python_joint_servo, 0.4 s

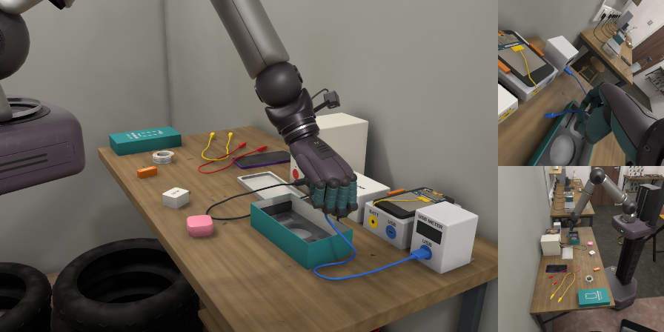R joints 16 51 -14 104 118 -27 -49, 444 -308 62, 3 0 -100, -14 -99 0, 0, tips 18 38 106, 19 51 108, 7 44 68, -9 40 60, -21 39 55. Torso joints 791. Base. Camera -146 -692 408, 67 65 -35, 70 -72 0
arm.servo_j([0.273, 0.887, -0.249, 1.813, 2.062, -0.477, -0.853])
arm.gripper.move(0.000)
arm.move_thumb(0.018, 0.038, 0.106)
arm.move_index(0.019, 0.051, 0.108)
arm.move_middle(0.007, 0.044, 0.068)
arm.move_ring(-0.009, 0.040, 0.060)
arm.move_little(-0.021, 0.039, 0.055)
torso.move(0.791)
base.move(0.000, 0.000, 0.000)

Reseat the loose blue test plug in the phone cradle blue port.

arm.servo_j([0.274, 0.726, -0.303, 1.964, 2.061, -0.458, -0.862])
arm.move_thumb(0.018, 0.046, 0.103)
arm.move_index(0.021, 0.043, 0.104)
arm.move_middle(0.007, 0.044, 0.063)
arm.move_ring(-0.009, 0.041, 0.057)
arm.move_little(-0.021, 0.040, 0.052)
